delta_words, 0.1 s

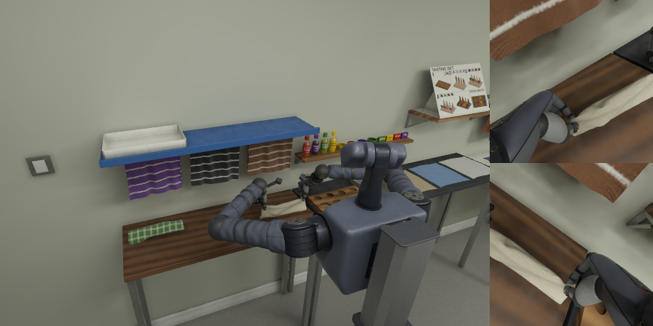R 301 900 1352, -8 99 -11, -40 7 91, 0, tips 15 38 124, 17 52 124, 7 45 63, -10 43 56, -22 42 51. L 91 902 1273, 24 97 0, 29 -7 -96, 0, tips 16 -40 123, 17 -54 125, 7 -45 63, -10 -43 56, -22 -42 51. Base. Camera 1816, 0 45 89, 100 1 0

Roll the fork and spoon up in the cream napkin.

R left 1 down 1 away 3 tipaway 0t504529487i505474486m500500500r500500500l501500501 L left 1 down 2 away 2 tipaway 0t503473487i505527486m500500500r499500501l500500500 B500500500
